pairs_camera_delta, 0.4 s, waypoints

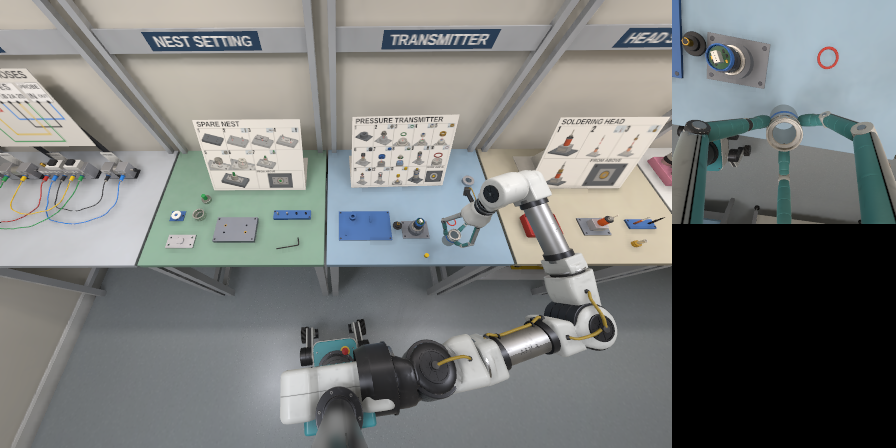R 431 43 878, 0 45 89, 94 30 -15, 39, tips 0 -25 198, 23 14 200, -22 13 199. Base. Camera 1775, -1 -45 -89

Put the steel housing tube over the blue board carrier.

position x=-32 y=-35 z=-18 rotation rx=-0.4 ry=-23.3 rz=-46.4 grip=-15 thumb thumb_x=+0 thumb_y=+26 thumb_z=-8 index index_x=-35 index_y=-21 index_z=-16 middle middle_x=+34 middle_y=-20 middle_z=-15
